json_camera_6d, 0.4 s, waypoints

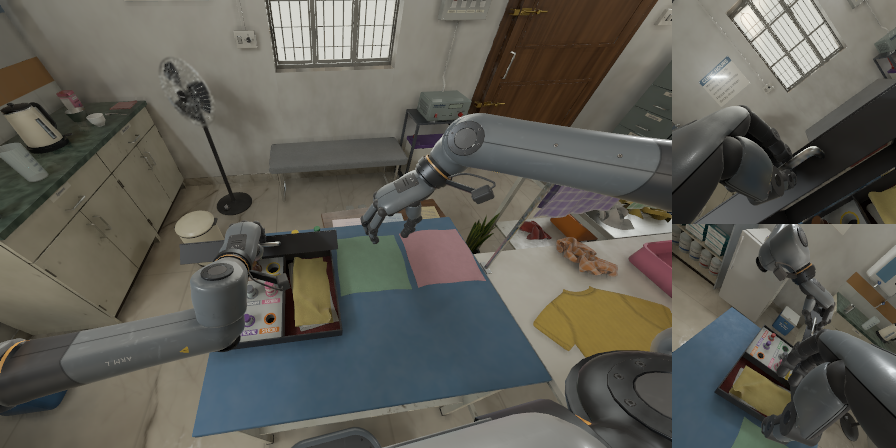R 114 20 523, 0 70 72, -99 8 -7, 48, tips 17 14 124, 26 79 125, 6 79 125, -13 40 67. L -180 51 585, -5 27 96, 13 96 -26, 0, tips 16 -39 123, 24 -55 124, 6 -54 124, -14 -43 56. Base. Head -11 46. Camera 775, 0 -70 -72
{"right": {"position": [0.114, 0.020, 0.523], "rotation": [0.104, 0.711, -0.695, -0.995, 0.077, -0.071], "gripper": 0.048, "thumb": [0.017, 0.014, 0.124], "index": [0.026, 0.079, 0.125], "middle": [0.006, 0.079, 0.125], "ring": [-0.013, 0.040, 0.067]}, "left": {"position": [-0.180, 0.051, 0.585], "rotation": [0.990, -0.109, 0.087, 0.128, 0.956, -0.264], "gripper": 0.000, "thumb": [0.016, -0.039, 0.123], "index": [0.024, -0.055, 0.124], "middle": [0.006, -0.054, 0.124], "ring": [-0.014, -0.043, 0.056]}, "base": [0.000, 0.000, 0.000], "head": [-0.200, 0.799]}

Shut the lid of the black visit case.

{"right": {"position": [0.115, 0.021, 0.520], "rotation": [0.104, 0.713, -0.693, -0.995, 0.076, -0.071], "gripper": 0.048, "thumb": [0.016, 0.014, 0.124], "index": [0.027, 0.079, 0.125], "middle": [0.006, 0.079, 0.125], "ring": [-0.013, 0.040, 0.067]}, "left": {"position": [-0.174, 0.082, 0.576], "rotation": [0.990, -0.105, 0.091, 0.124, 0.963, -0.238], "gripper": 0.000, "thumb": [0.019, -0.056, 0.116], "index": [0.023, -0.047, 0.120], "middle": [0.006, -0.045, 0.120], "ring": [-0.014, -0.043, 0.056]}, "base": [0.000, 0.000, 0.000], "head": [-0.200, 0.799]}
